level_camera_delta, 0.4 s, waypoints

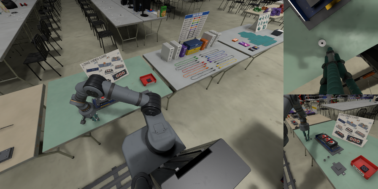R -388 785 314, 1 100 -1, 80 0 60, 19. Base. Camera 802, 0 81 59, 100 0 0

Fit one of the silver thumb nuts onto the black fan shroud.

R498452512500459500490
